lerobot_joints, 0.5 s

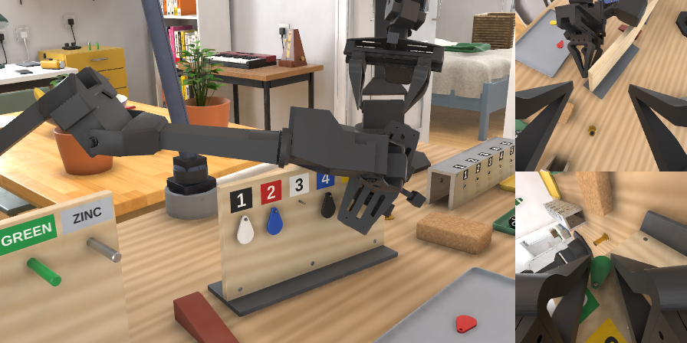R joints 47 56 41 60 73 -155, 359 105 104, -45 73 -52, -8 -61 -79, 23. L joints 45 -16 118 21 41 154, 303 157 216, 26 -60 -76, -88 -47 7, 66. Camera 847 -529 402, -74 60 -32, 64 77 -3
{"right_j1.pos": 47.5, "right_j2.pos": 56.0, "right_j3.pos": 41.1, "right_j4.pos": 59.6, "right_j5.pos": 73.2, "right_j6.pos": -155.4, "right_grip.pos": 34, "left_j1.pos": 45.2, "left_j2.pos": -15.6, "left_j3.pos": 117.6, "left_j4.pos": 21.0, "left_j5.pos": 41.3, "left_j6.pos": 153.5, "left_grip.pos": 100}

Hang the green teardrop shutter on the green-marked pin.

{"right_j1.pos": 47.7, "right_j2.pos": 55.3, "right_j3.pos": 42.4, "right_j4.pos": 59.3, "right_j5.pos": 72.3, "right_j6.pos": -155.4, "right_grip.pos": 19, "left_j1.pos": 45.2, "left_j2.pos": -15.6, "left_j3.pos": 117.6, "left_j4.pos": 21.0, "left_j5.pos": 41.3, "left_j6.pos": 153.5, "left_grip.pos": 100}
